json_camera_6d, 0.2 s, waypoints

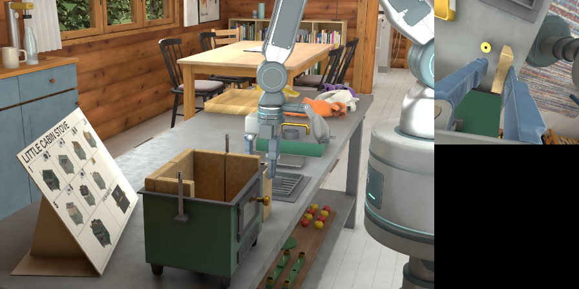R 130 71 1377, 0 96 29, 94 11 -33, 36. Base. Camera 590, 0 -96 -29
{"arm": {"position": [0.130, 0.071, 1.377], "rotation": [0.347, -0.273, 0.897, 0.938, 0.105, -0.331], "gripper": 0.036}, "base": [0.000, 0.000, 0.000]}

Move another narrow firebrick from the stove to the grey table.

{"arm": {"position": [0.132, 0.066, 1.376], "rotation": [0.347, -0.272, 0.898, 0.938, 0.106, -0.331], "gripper": 0.036}, "base": [0.000, 0.000, 0.000]}
